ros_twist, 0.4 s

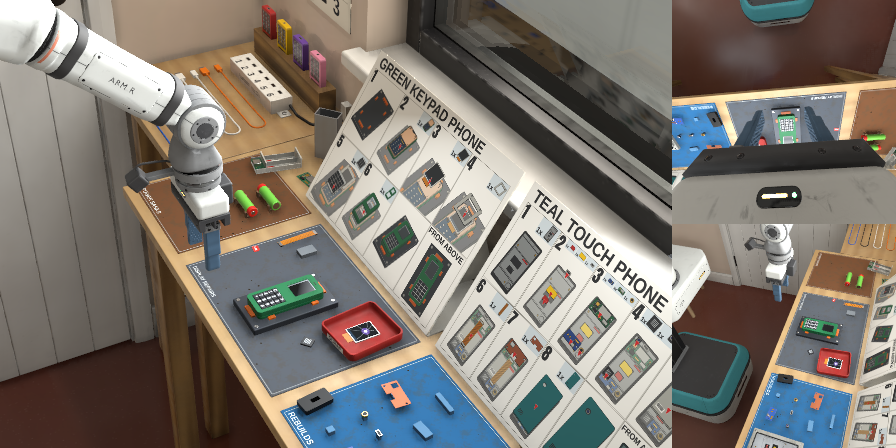R 544 3 164, -1 0 -100, 1 100 0, 58. Camera 126 -1155 1133, 39 70 -60, 88 -48 1

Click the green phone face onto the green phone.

finished: true
